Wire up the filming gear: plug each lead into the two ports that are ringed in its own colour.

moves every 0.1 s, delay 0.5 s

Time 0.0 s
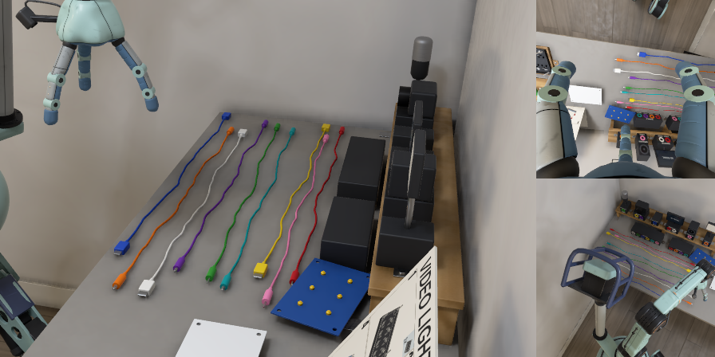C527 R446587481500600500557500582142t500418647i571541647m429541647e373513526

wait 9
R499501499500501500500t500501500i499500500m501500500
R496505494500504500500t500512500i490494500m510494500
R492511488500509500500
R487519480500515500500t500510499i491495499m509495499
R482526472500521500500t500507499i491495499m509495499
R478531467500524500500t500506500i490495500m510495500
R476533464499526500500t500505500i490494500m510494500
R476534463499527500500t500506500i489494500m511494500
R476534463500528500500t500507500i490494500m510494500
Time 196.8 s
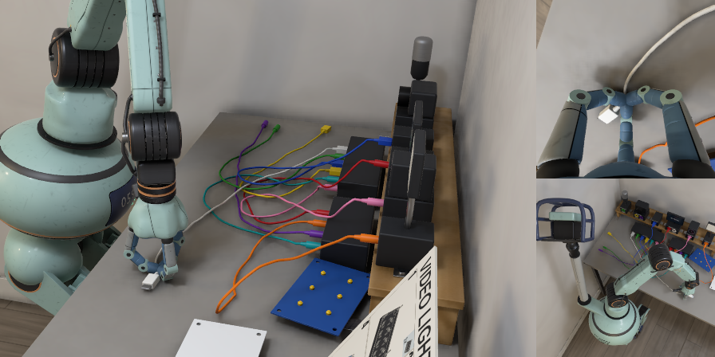C527 R465664484500600500600500498000t500495631i506504632m496504631e452532533

R512470508499491500500
R524467515498484500500
R535473522498477500500
R542481527498472500500
R546486529498470500500
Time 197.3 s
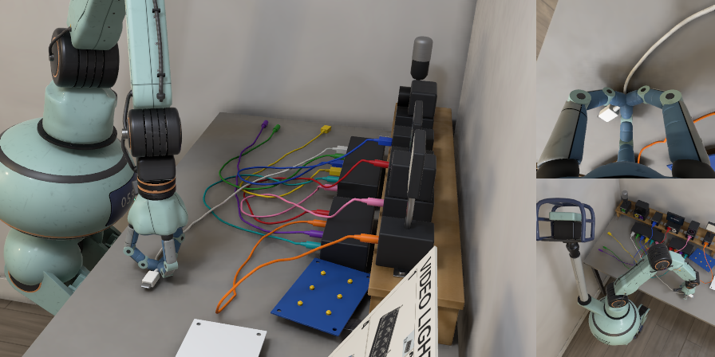C527 R466660484500600500600500499000t500495631i506504632m496504631e451529536

R546488529498470500500
R545489529498469499500
R545490529498469499500
R546489529498469498500
R545489529498470498500
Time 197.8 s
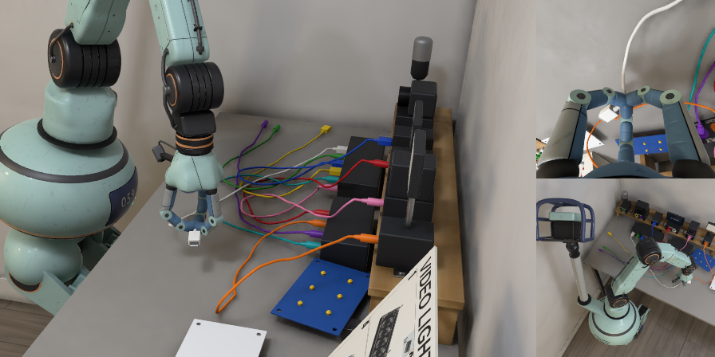C527 R485647495500600496591502541000t500495631i506504632m496504631e453523550

R545489529499470498500
R545490529499470498500i469482457
R545490528499470497500
R546491527499470497500
R545495522500474497500
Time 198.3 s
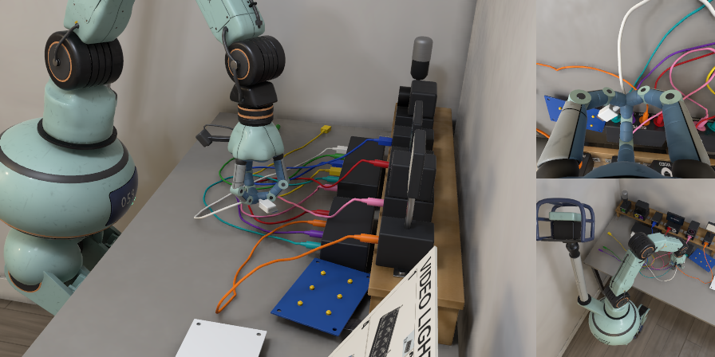C527 R509641511505600492554504584000t500495631i506504632m496504631e458522559

R543499517500480498500
R535503508500488499500
R523505502500494499500
R511504499
hold
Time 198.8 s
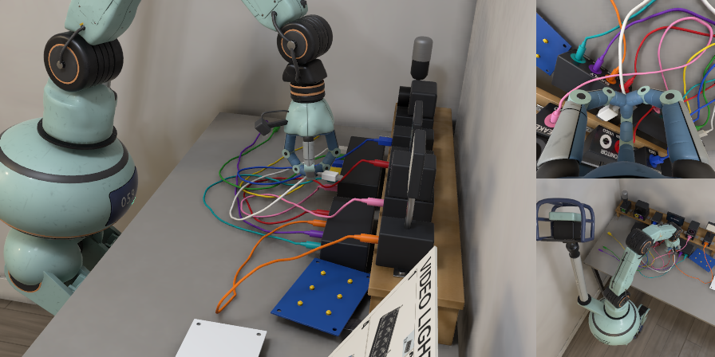C527 R534636525512599495503505600000t500495631i506504632m496504631e465525562

R500500500
R500500500
R501500500
R504501503501500500500
R508501505502499501500
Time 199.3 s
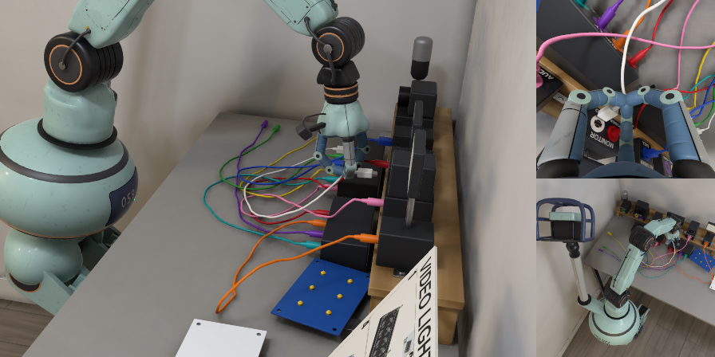C527 R545638526514599496490505599000t500495631i506504632m496504631e471530561

R510501505
R510501503501500501500
hold
R502500500
hold
hold
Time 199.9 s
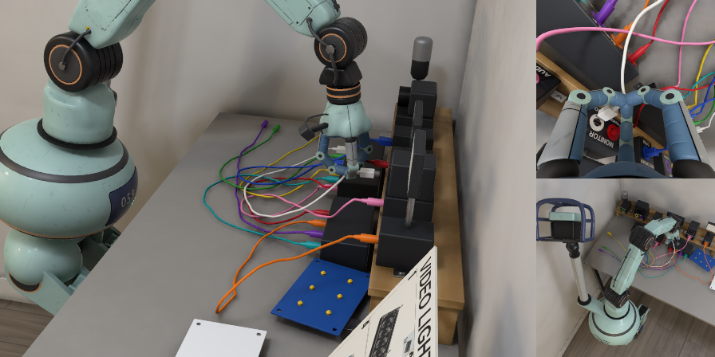C527 R548638528513599498490503599000t500495631i506504632m496504631e473532561

R501500500
R502500500
R502500500
R502500500
R503500499
R504500499
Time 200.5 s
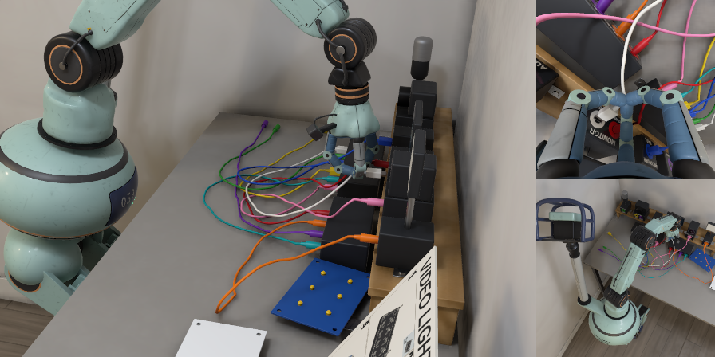C527 R550638528512599499490503599000t500495631i506504632m496504631e474533560

R505499499
R507497498500499500500
R510497497
R512498497m529481458
R513499498
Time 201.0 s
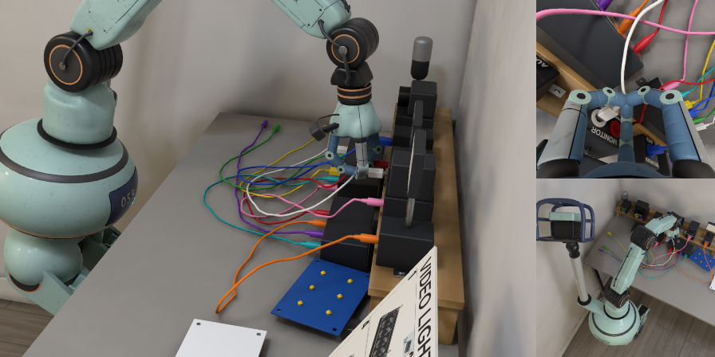C527 R551638528512599499490502599000t500495631i506504632m496504631e475534560

R513500498
Rt500525474
R511499497
R511499497499500499500i468481456
Rm529480457
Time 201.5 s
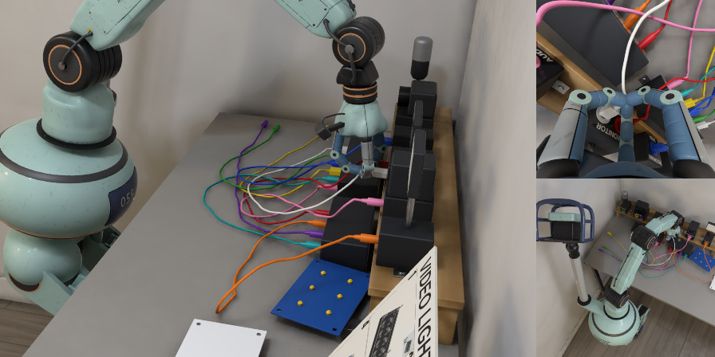C527 R554638527512599499489502599000t500495631i506504632m496505631e477536559

hold
R510499498
R505499499
R500499500i468481457m529480458
R499500500t500517482i475484470m522484471
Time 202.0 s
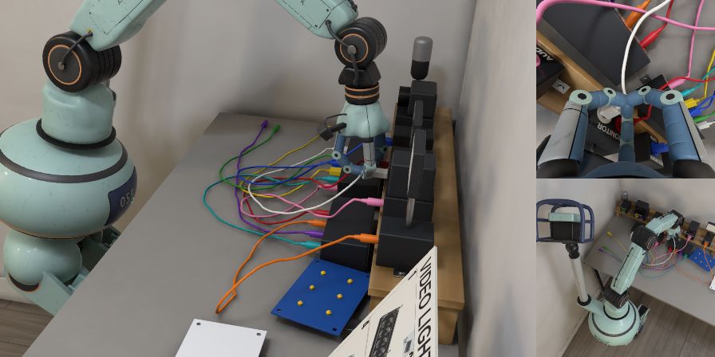C527 R554638527512599499489503599000t500496631i506505632m496505632e477536559

R499499500t500500495i493495491m505495491
R496499501t500487501i508504499m489504500
R494499501t500486502i511506501m486506502
Rt500487502i512507502m485506503
Rt500495501i506504502m492504502
Rt500500499i501501501m498501501
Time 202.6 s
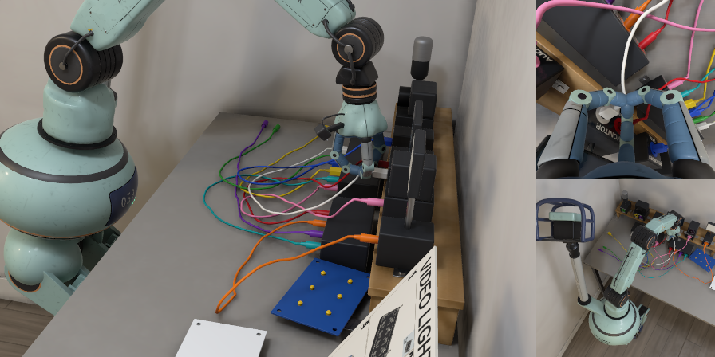C527 R553638527513599498489503599000t500495632i506504632m496504631e476534560

Rt500502500
R499499501
R496491501
R493483503
R487480511500499500500m501500500
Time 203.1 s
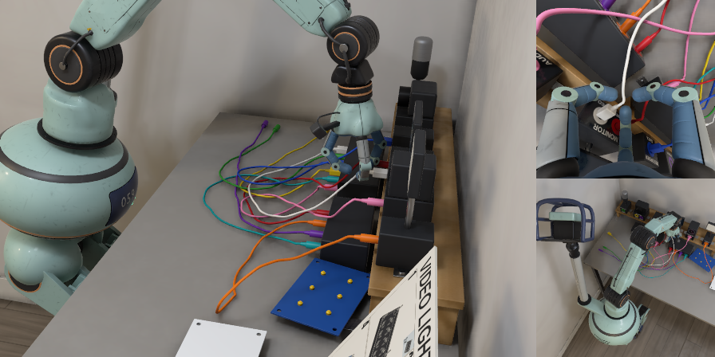C527 R551637528513599498489503599025t500479633i517510633m483510632e475533560

R482483522500499501500
R480491539500498502500
R479499552500496502500
R478504559501496502500
R478506560501496502500
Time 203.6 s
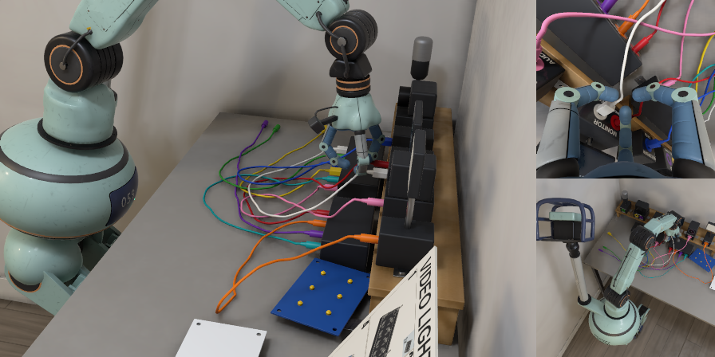C527 R548632530513599498488503599023t500481633i517510633m483510633e471529562

R479507561501496503500
R480507561500496503500
R480507561501496502500
R479507561501496502500
R478507561501497502500
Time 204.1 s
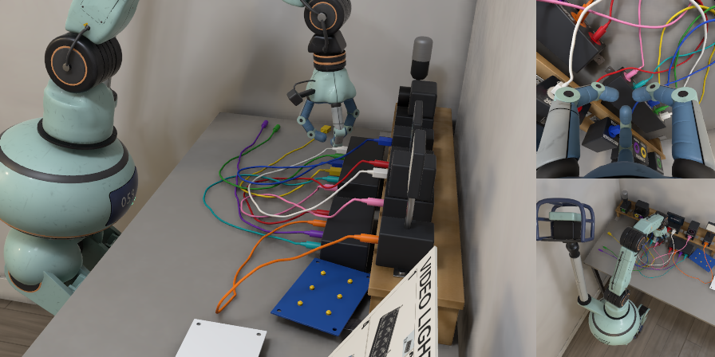C527 R538631554510599499484503599022t500481633i516510633m483510633e460521573

R479508561501497502500
R480508561501496503500
R480507562501496503500
R479507562501496502500
R479507561501496502500
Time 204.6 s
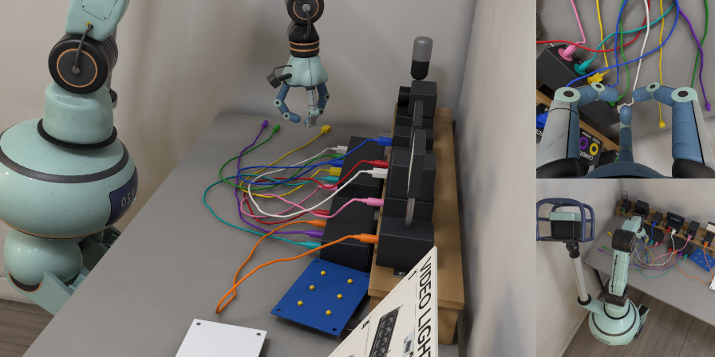C527 R527634587506600499476502597022t500481633i516510633m483510633e456518582

R481507557501496502500
R483507551501497502500
R488505539501498502500
R492503525
R496501512
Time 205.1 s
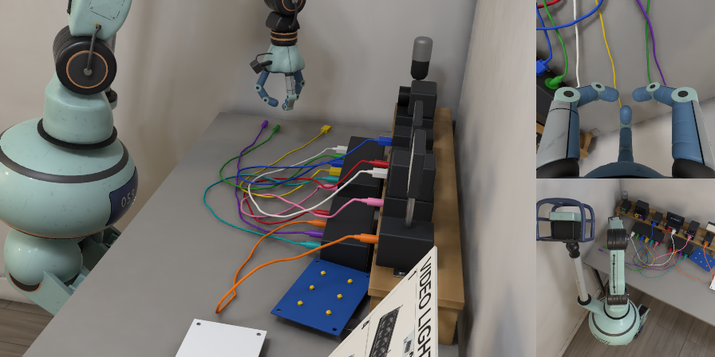C527 R516638620503600500469501595022t500481633i516510633m483510633e457519591

R499501504
R500500501500499500500
hold
hold
R500509498500502500500
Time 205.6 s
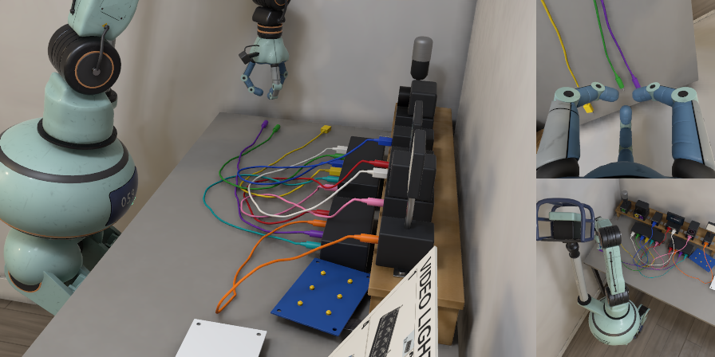C527 R509641641500600500466500594022t500481633i516510633m483510633e459521599

R500520498500503500500
R499532497500504500500
R498539497500505500500
R498538497500504500500
R499533498t500505500i495497500m505497500
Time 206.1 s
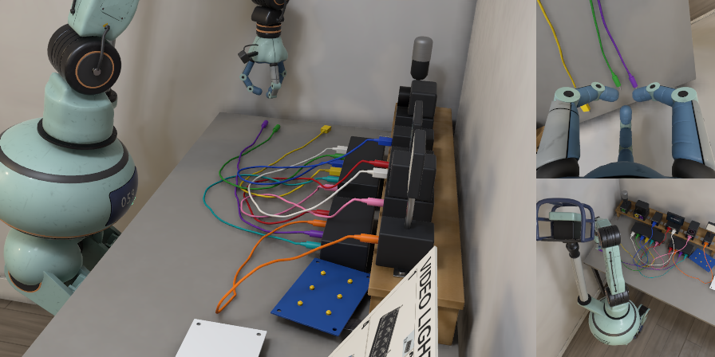C527 R509641641500600500465500594022t500481633i516510633m483510633e460522599

R499523499500501500500
R499513500t500505500i495497500
R500505500t500504500i495497500m505497500
Rt500504500i495497500m505497500
Rt500505500i495497500m505497500
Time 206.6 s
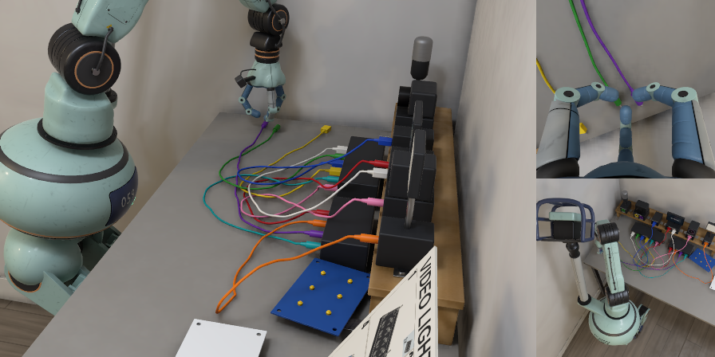C527 R508659640499600500472500596022t500481633i516510633m484510633e469529605

Rt500505499i495497499m505497499
Rt500506499i494497499m505497499
Rt500501499i498498498m506497499
Rt500502499i498498498m502499499
Rt500514490i483489484m517491485
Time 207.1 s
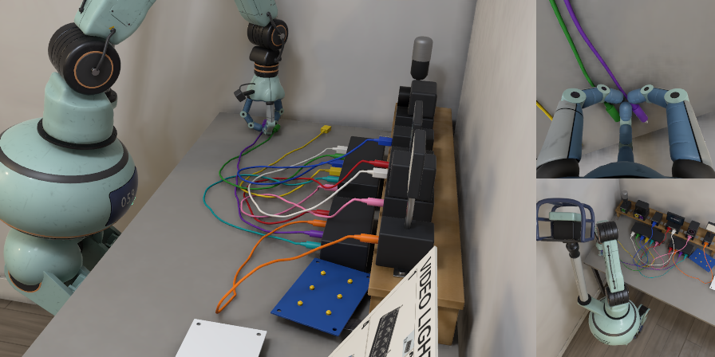C527 R508664640499600500473500596005t500489633i509505634m491505634e471531606

Rt500523480i472484468m526486469
Rt500524476i469483461m529484462
Rt500521480i473484468m526486470
Rt500518485i476486476m523488477
Rt500515488i480488481m520490482
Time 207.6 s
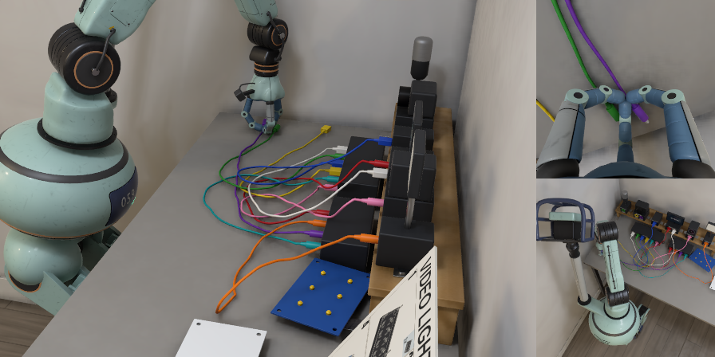C527 R508664640499600500473500596002t500491634i509505635m493503634e471531606

hold
hold
R500490500
R502479499501502499500
R508470493501510499500
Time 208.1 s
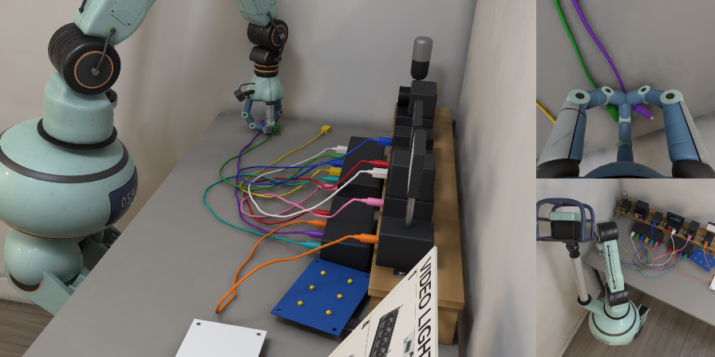C527 R508664640499600500472500596000t500492633i507504634m493502633e471531606

R514467485501518500500
R522473479502526500500i479488480
R527481474503532500500
R528486472503534500500
R528488473502534499500t500518484i476486475m523488476
